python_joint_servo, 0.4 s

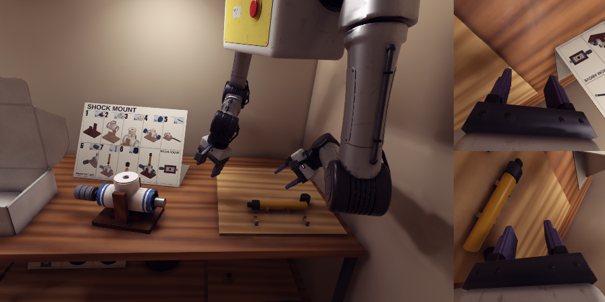R joints -4 16 -57 102 46 -80 17, 118 41 114, -48 45 -75, -41 64 65, 50. L joints 6 29 -120 119 8 -100 150, -118 150 129, -18 28 -94, -50 80 34, 60. Torso joints 734. Base. Camera -354 -631 539, 33 86 -39, 94 -34 6
right.servo_j([-0.073, 0.273, -1.002, 1.782, 0.799, -1.398, 0.301])
right.gripper.move(0.050)
left.servo_j([0.104, 0.504, -2.090, 2.071, 0.146, -1.754, 2.612])
left.gripper.move(0.060)
torso.move(0.734)
base.move(0.000, 0.000, 0.000)

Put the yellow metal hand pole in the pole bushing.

right.servo_j([-0.095, 0.283, -0.981, 1.813, 0.773, -1.448, 0.416])
left.servo_j([0.104, 0.503, -2.090, 2.070, 0.146, -1.754, 2.612])
